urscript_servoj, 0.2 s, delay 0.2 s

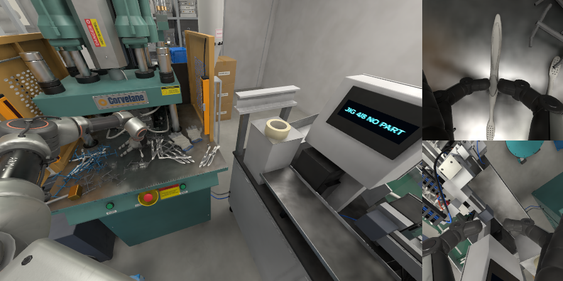R joints 11 118 18 118 -51 100 124, 309 -373 1360, 0 0 -100, 0 100 0, 26, tips 0 -23 129, 23 101 131, 0 21 130, -23 101 131. L joints 87 60 -111 64 -112 59 -28, 632 632 957, 23 43 -87, 74 -67 -13, 8, tips 0 15 129, 23 -100 132, 0 -11 131, -23 -100 132. Torso joints 809. Base. Head 17 39. Camera 132 25 1551, 74 23 -63, 30 -96 0
servoj([0.1942, 2.0671, 0.3148, 2.0615, -0.8838, 1.7491, 2.1568]) # right
rq_move(203) # right
set_thumb([0.000, -0.023, 0.129]) # right
set_index([0.023, 0.101, 0.131]) # right
set_middle([0.000, 0.021, 0.130]) # right
set_ring([-0.023, 0.101, 0.131]) # right
servoj([1.5245, 1.0492, -1.9319, 1.1184, -1.9478, 1.0282, -0.4822]) # left
rq_move(238) # left
set_thumb([0.000, 0.015, 0.129]) # left
set_index([0.023, -0.100, 0.132]) # left
set_middle([0.000, -0.011, 0.131]) # left
set_ring([-0.023, -0.100, 0.132]) # left
set_torso([0.809])
set_base([0.000, 0.000, 0.0000])
set_head([0.3000, 0.6803])

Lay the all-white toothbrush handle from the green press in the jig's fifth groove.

set_index([0.023, 0.103, 0.128]) # right
set_ring([-0.023, 0.103, 0.128]) # right
rq_move(255) # left
set_thumb([0.000, 0.011, 0.126]) # left
set_index([0.023, -0.098, 0.134]) # left
set_middle([0.000, -0.002, 0.125]) # left
set_ring([-0.023, -0.098, 0.134]) # left
set_base([0.000, 0.000, 0.0001])
